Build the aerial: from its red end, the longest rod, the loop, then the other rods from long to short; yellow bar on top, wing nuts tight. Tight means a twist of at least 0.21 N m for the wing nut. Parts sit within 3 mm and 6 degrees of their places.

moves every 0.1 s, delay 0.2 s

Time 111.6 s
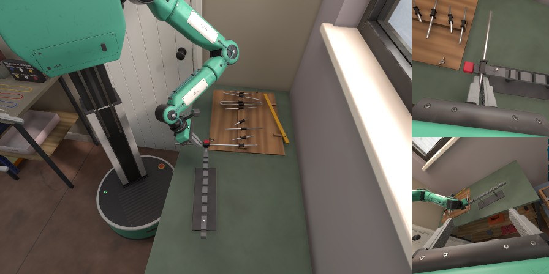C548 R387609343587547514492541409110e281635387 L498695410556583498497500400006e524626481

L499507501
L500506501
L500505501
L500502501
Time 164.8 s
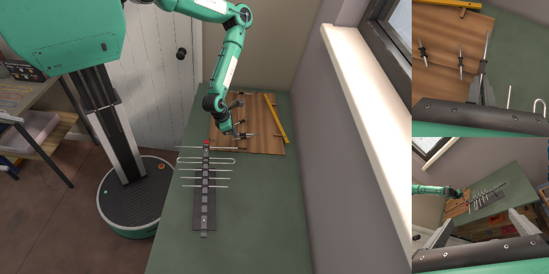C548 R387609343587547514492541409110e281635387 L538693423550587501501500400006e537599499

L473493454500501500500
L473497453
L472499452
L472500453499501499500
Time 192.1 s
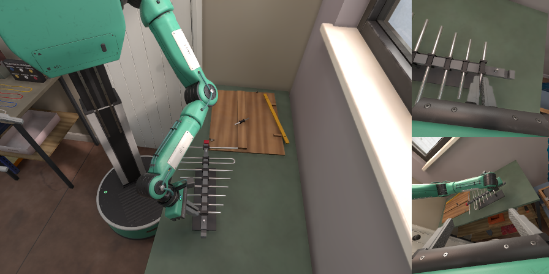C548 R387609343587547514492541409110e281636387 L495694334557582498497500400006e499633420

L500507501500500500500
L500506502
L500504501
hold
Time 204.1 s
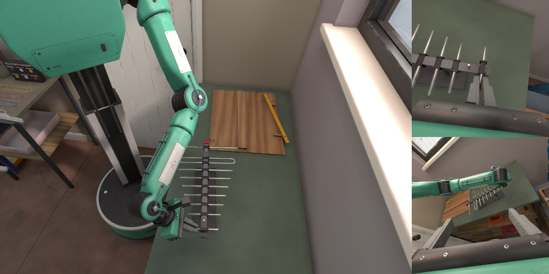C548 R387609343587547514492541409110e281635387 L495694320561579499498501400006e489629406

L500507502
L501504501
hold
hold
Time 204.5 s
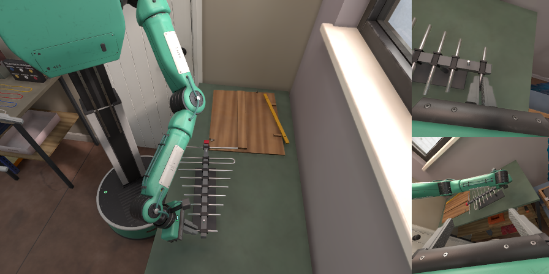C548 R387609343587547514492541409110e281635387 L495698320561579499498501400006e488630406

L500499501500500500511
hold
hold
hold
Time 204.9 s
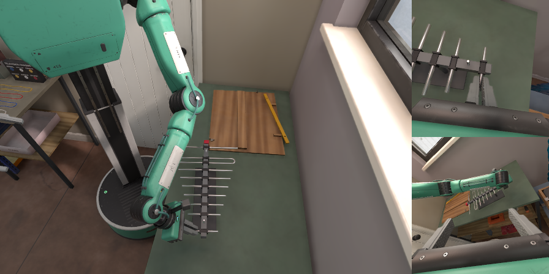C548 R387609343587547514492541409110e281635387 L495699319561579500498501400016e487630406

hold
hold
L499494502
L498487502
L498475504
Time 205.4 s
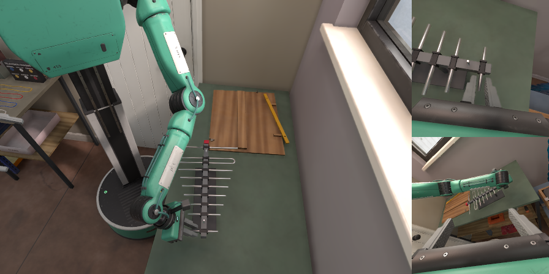C548 R387609343587547514492541409110e281635387 L495698319561579500498501400017e487630406

L500467509500499501500
L511470522500495502500
L522479536500491503500
L529489543500489504500e530503531
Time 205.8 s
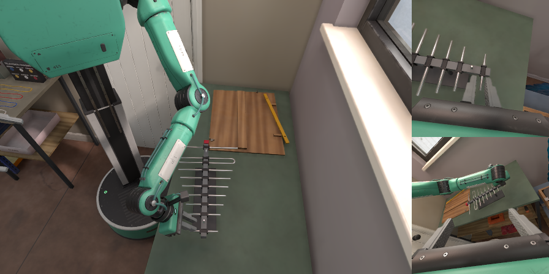C548 R386609342587547514493541409110e281635387 L495687322560580500499501400017e492629408

L532497544499488505500e527503533
L533500545499486505500
L532501545499485505514
L531501544499485505500
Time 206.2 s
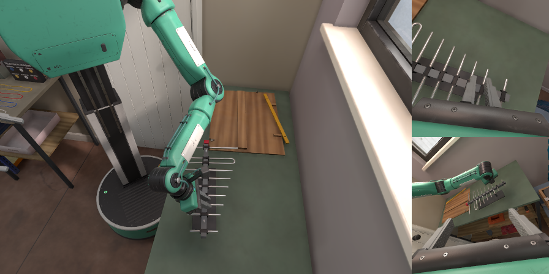C548 R387609343587547514493541409110e281636387 L508683340554584509516500401017e505630421

L531500545498485506500
L531500545498484506500
L531500544498483506500
L531500542497483505500
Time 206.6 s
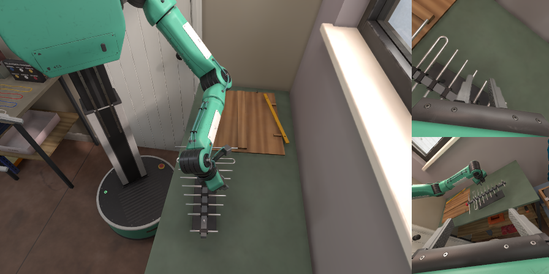C548 R387609343587547514492541409110e281635387 L522684359543588518538500408031e514632439

L530500542496483505500
L529501542496483505500
L529502541496483505500
L528503540496483505500
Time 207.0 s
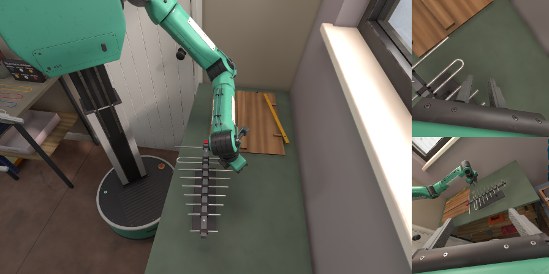C548 R387609343587547514492541409110e281635387 L536684377530592523561500421031e520631455

L529504540496483504500
L529507539495483504500
L529508539494483503500
L529509539494483503500
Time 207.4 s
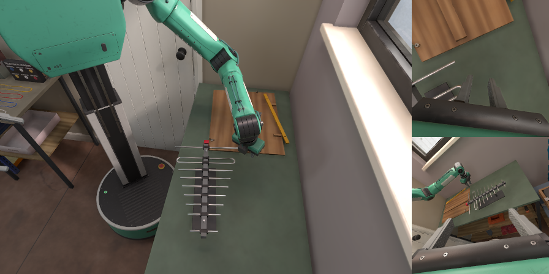C548 R387609343587547514492541409110e281635387 L549686394517596523580501439031e523628471

L529511540494483503500
L529512540494483502500
L530512539494484502500
L531512539495484501500
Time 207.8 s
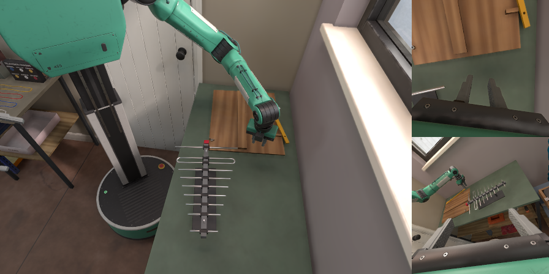C548 R387609343587547514492541409110e281635387 L561690409508598518591501459031e524625486

L530513539495485501500
L531513540494485500500
L531512539495486500500
L531511540495487500500e497499508
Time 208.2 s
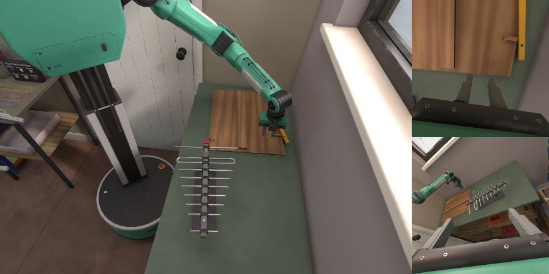C548 R387609343587547514492541409110e281635387 L577697428501600510599501486031e523621495

L531512539495488499500
L530514539496489499500
L530515538497491499500
L526515534
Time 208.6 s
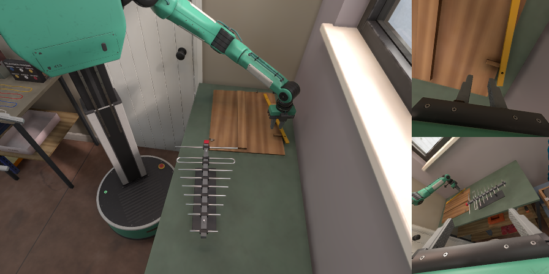C548 R387609343587547514492541409110e281635387 L591703445499600502600501505031e522620500

L521514529500499499500
L515510519
L508506511
L502502505
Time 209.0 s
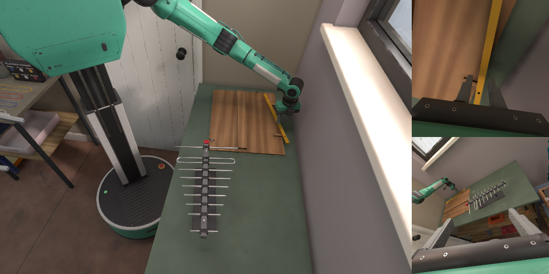C548 R387609343587547514492541409110e281635387 L602710459500600500599500512031e524620496

L500499502
hold
hold
hold
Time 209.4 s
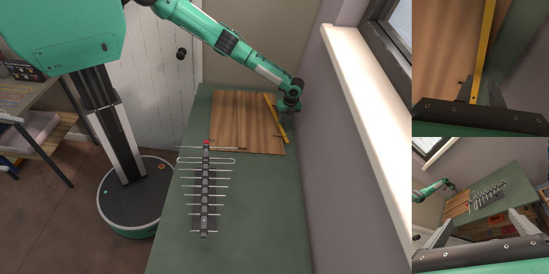C548 R387609343587547514492541409110e281635387 L604712461500600500599500512031e525620494

hold
L498498499
L497498498
hold
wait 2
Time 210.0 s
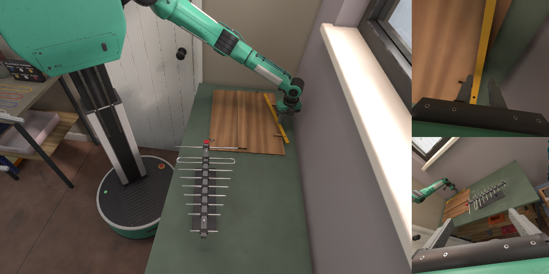C548 R387609343587547514492541409110e281635387 L604711461500600500599500512031e525620494

L498499506
L496499513
L494499525
L492500535500499500500
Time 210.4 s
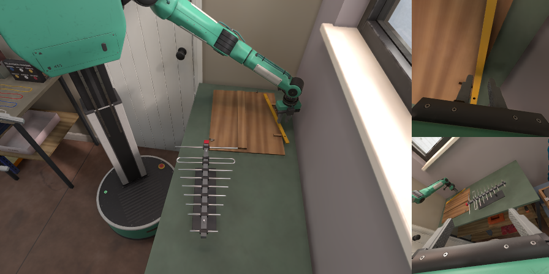C548 R387609343587547514492541409110e281635387 L603712462500600500599500512031e524620495

L491503537
L492506533
L495510523
L497515512
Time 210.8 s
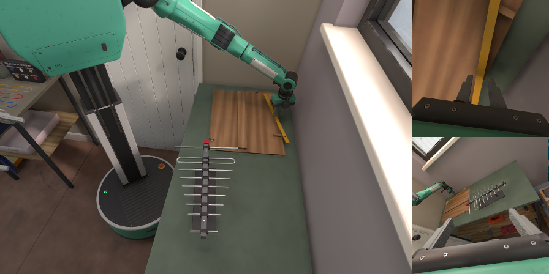C548 R387609343587547514492541409110e281635387 L601713477500600500599500513031e522618504

L499515504
L499512501
hold
L498501501
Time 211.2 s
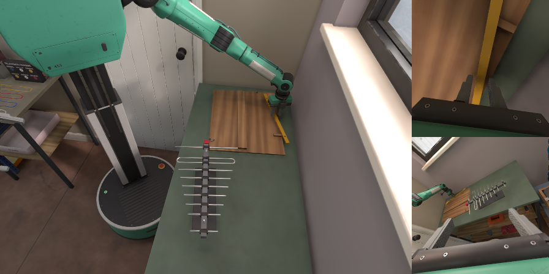C548 R387609343587547514492541409110e281635387 L600719481500600500599500513031e521620503

hold
L499498500500500500470
L499498500
hold
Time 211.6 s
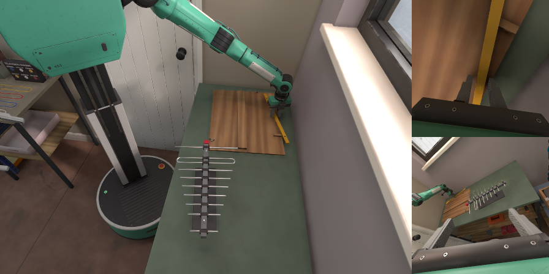C548 R387609343587547514492541409110e281635387 L600720482500600500599500513031e521621502

hold
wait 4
L499493500
L499485500
L498472500
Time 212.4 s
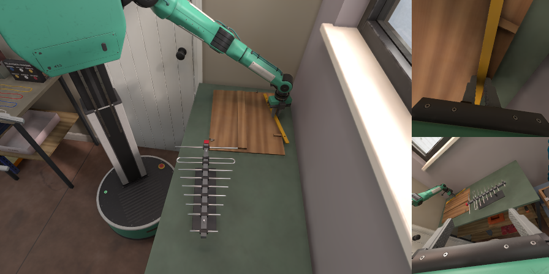C548 R387609343587547514492541409110e281635387 L600720481500600500599500513016e521621502

L496460498
L492452493
L487450486
L481454478
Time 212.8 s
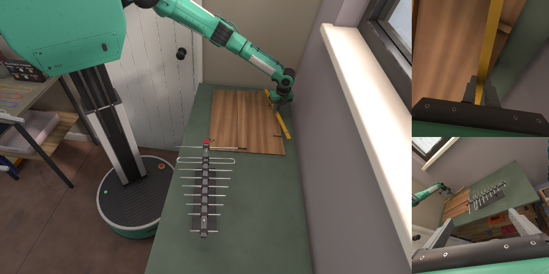C548 R387609343587547514492541409110e281635387 L600712481500600500599500513016e520616511

L475460470500501501500
L470471464
L467480460499502500500
L465489458499502500500
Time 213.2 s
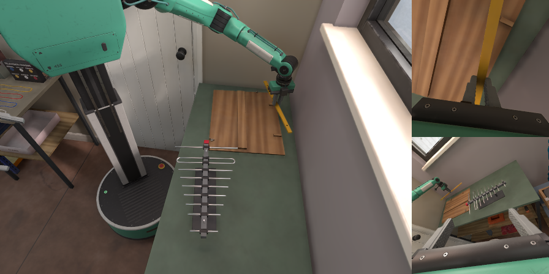C548 R387609343587547514492541409110e281635387 L592690472500600500599500512016e519606522

L464495457
L464497457500502501500
L465498457
L465498457499502500500
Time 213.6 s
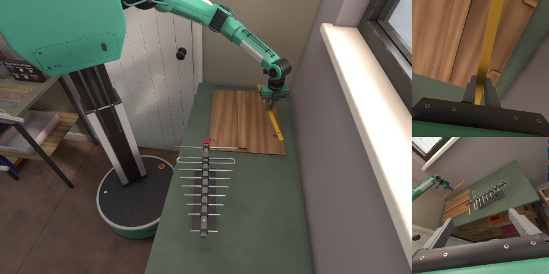C548 R387609343587547514492541409110e281635387 L577684454500600500599500510016e518607522

L465498457499502500500
L465498458
L464498457500502500500
L465498457
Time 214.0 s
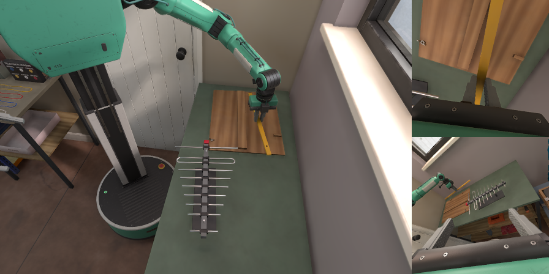C548 R387609343587547514492541409110e281635387 L562684435500600500600500507016e519613516

L465498457499502501500
L465498457499502501500
L465498458500502500500e493525466
L465498458500502500500
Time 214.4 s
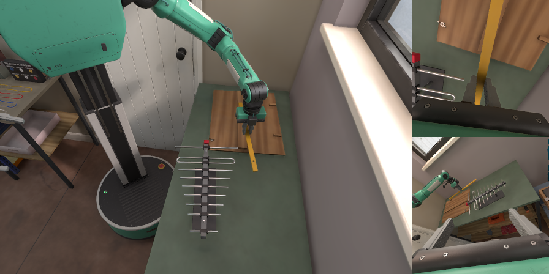C548 R387609343587547514492541409110e281635387 L546684416500600500600500504016e518622504

L465499457499502500500
L465499457499502500500
L465498458
L465498458500501500500
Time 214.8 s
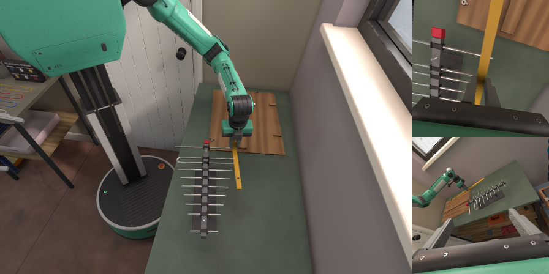C548 R387609343587547514492541409110e281635387 L531683397500600500600500501016e515632488

L466498459500502500500
L467498459499502500500
L470499463499501500500
L476504472
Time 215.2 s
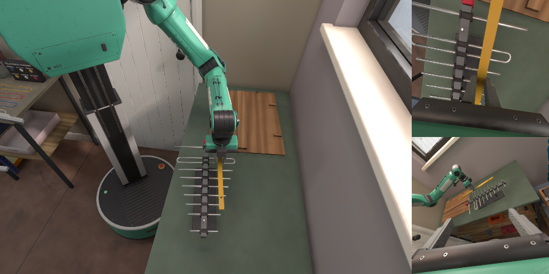C548 R387609343587547514492541409110e281635387 L515683378500600501600500499016e510639470

L484508481
L492511491
L498511499
L500507502
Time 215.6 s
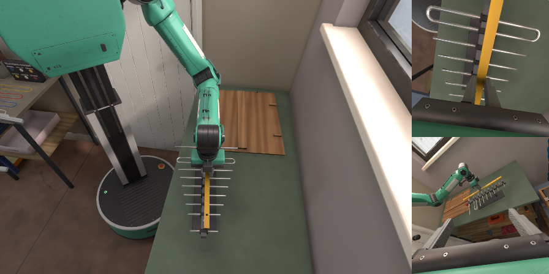C548 R387609342587547514492541409110e281635387 L504685364500600500600500498016e504643457

hold
hold
hold
hold
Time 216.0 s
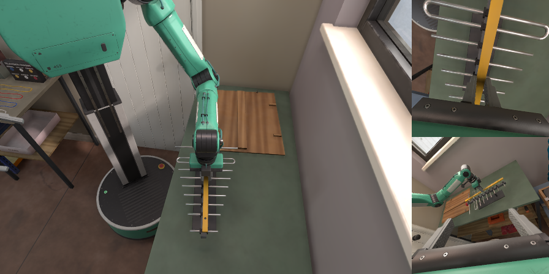C548 R387609343587547514492541409110e281635387 L504688364500600500600500498016e503643457

hold
L501499502
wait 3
L499501502500501500500
L497504502
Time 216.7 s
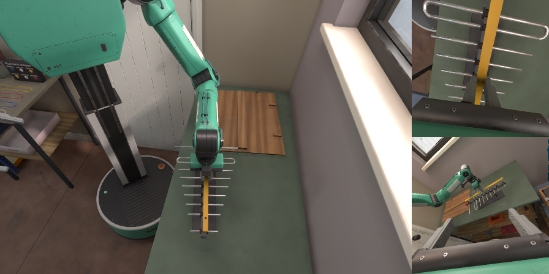C548 R387609343587547514492541409110e281635387 L504688364500600500600500498016e504643457

L497505502
L498504501
L499504501
L499504501
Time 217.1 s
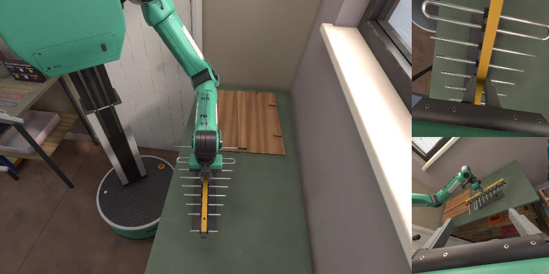C548 R387609343587547514492541409110e281635387 L503690364500600500600500497016e503643457

L499504501
L500505501
L500506502
L500507502
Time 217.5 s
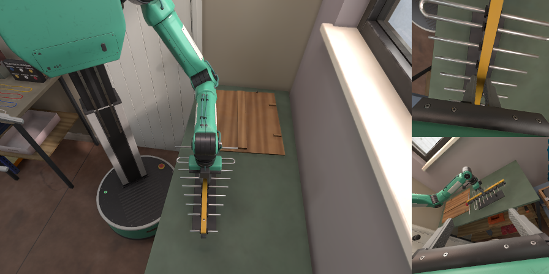C548 R387609343587547514492541409110e281635387 L503692364500600500600500497016e503644457

L500507501
L500505501
L500503501
hold
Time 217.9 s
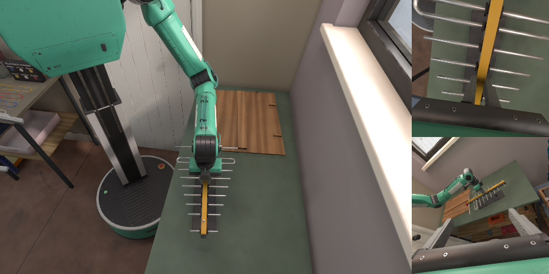C548 R387609343587547514492541409110e281635387 L503695364500600500600500497016e502644458

L500499501
hold
L500499501500500500512
hold
hold
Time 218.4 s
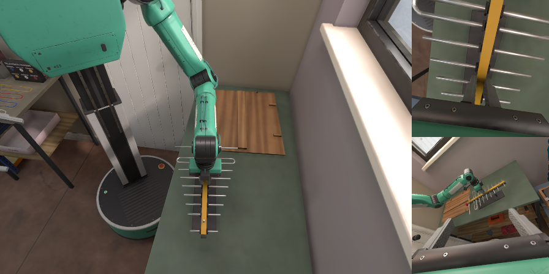C548 R387609343587547514492541409110e281635387 L503696364500600500600500497016e502644458

hold
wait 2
L500494501
L500487502
L501477507500499500500
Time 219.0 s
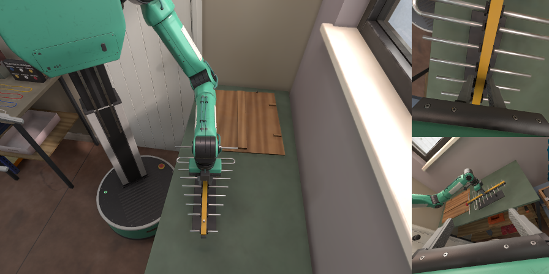C548 R387609343587547514492541409110e281635387 L503696364500600500600500497028e502644457

L501472514500497500500
L502480526500490500500
L504491537500484500500
L504497540500482500500
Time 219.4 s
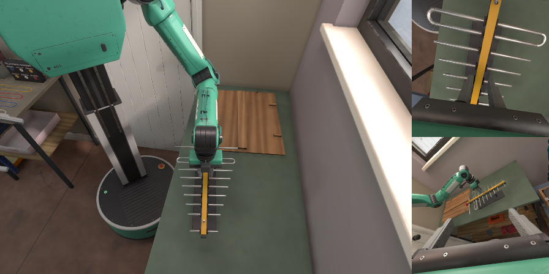C548 R387609343587547514492541409110e281635387 L503687367500600500600500499028e504643460

L504499537500482500497
L504499535500482500500e488504531
L504500534500482500500
L503500532500481500500
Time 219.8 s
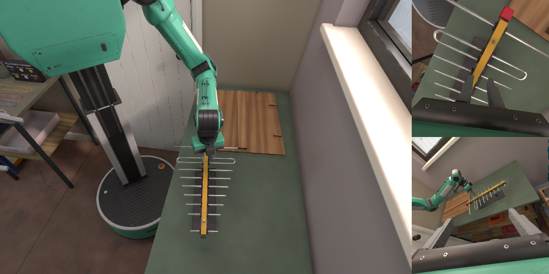C548 R387609343587547514492541409110e281635387 L506685385500600500596500528025e502644475

L503499531500482500500
L503499531500482500500
L503500532500482500500
L503500532500482500500
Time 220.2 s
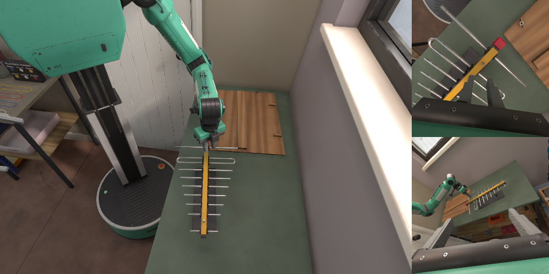C548 R387609343587547514492541409110e281636387 L508685399500600500585500553025e496645488

L503500532500482500500
L503500533500482500500
L503500534500481500500
L504502535501481500500
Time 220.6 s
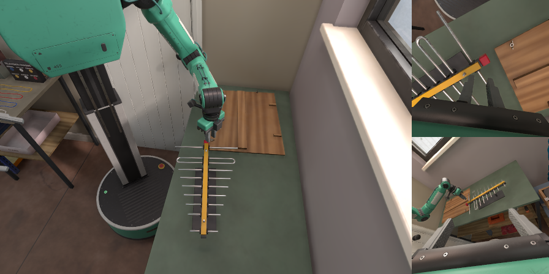C548 R387609343587547514492541409110e281636387 L509685413500600499566500575025e490644501

L504507536501483500500
L504518536500487500500
L503529534500491500500
L502539527500495500500
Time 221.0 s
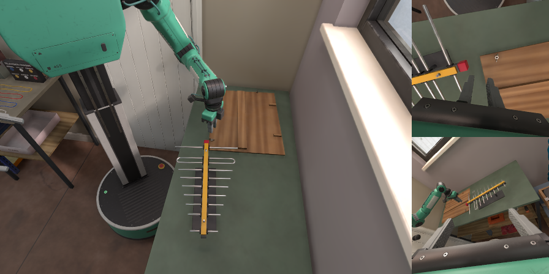C548 R387609343587547514492541409110e281636386 L511688428500600500544500590025e480642513

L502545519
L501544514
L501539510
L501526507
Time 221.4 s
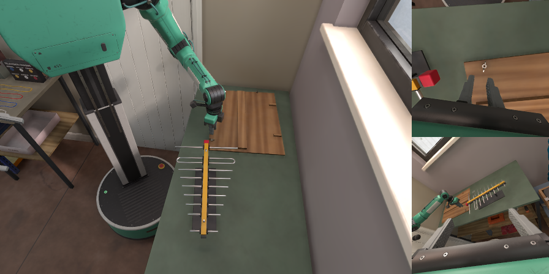C548 R387609343587547514492541409110e281636386 L513706439500600500538500593025e472640521

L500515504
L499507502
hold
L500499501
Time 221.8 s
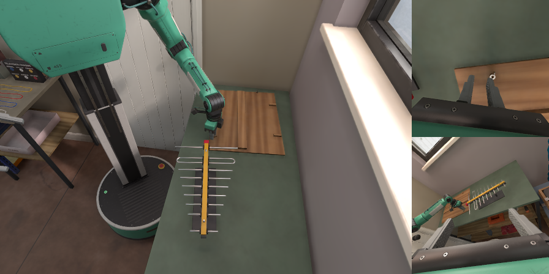C548 R387609343587547514492541409110e281636386 L513716441500600500538500592025e470640521

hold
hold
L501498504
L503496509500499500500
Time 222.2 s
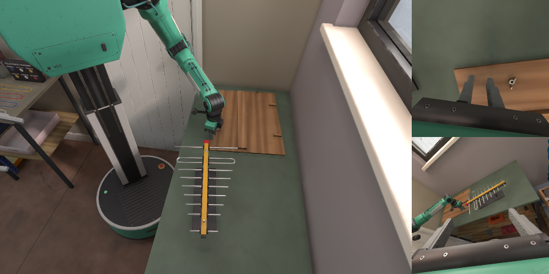C548 R387609343587547514492541409110e281636386 L513716441500600500538500592025e470640521

L507497518500497500500
L512498527500496500500
L514499532500496500500
L513500531500496500500
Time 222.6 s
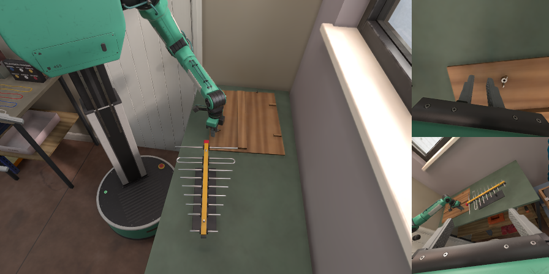C548 R387609343587547514492541409110e281636386 L515715445500600500536500593025e469639523

L509502522
L505503512
hold
L500500501
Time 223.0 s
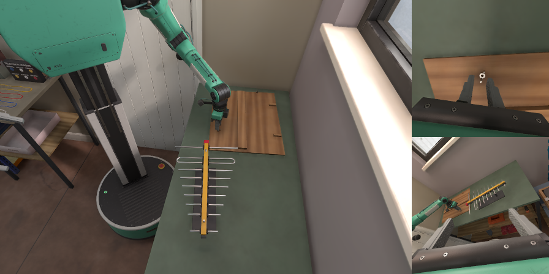C548 R387609343587547514492541409110e281636386 L521716458499600500531500595025e469634529

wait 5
L499500500
hold
hold
hold
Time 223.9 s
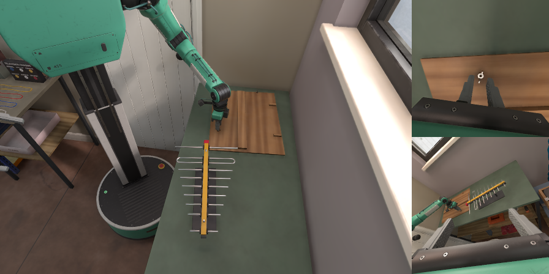C548 R387609343587547514492541409110e281636386 L521717458500600500531500595025e469634530

L500503501500503500500
L500507501500506500500
L500510501500507499500
L500512501500506499500
L499512501
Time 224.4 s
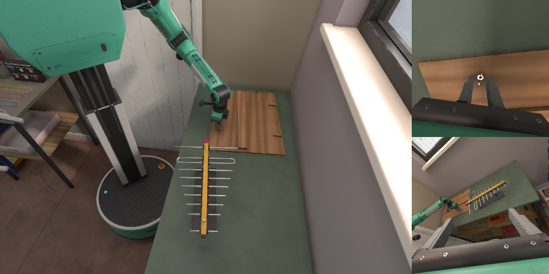C548 R387609343587547514492541409110e281636386 L521719458500600500537500593025e470633530

L499510500
L499506501
hold
L500500501500501500475
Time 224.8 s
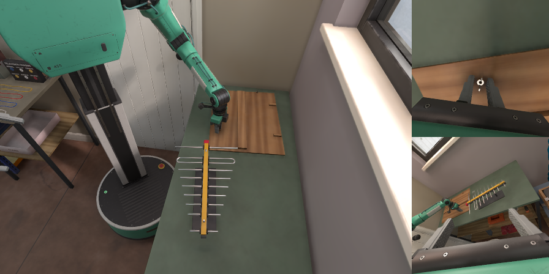C548 R387609343587547514492541409110e281636386 L521724458500600500541500591025e470634528

hold
hold
hold
hold
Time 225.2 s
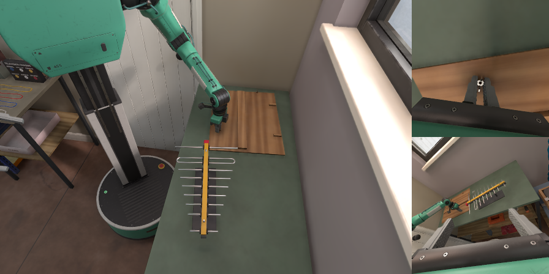C548 R387609343587547514492541409110e281636386 L521724458500600500541500591012e471634528

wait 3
L499494500
L499486500
L499474498
L497464493500497500500
L494460483500486500500
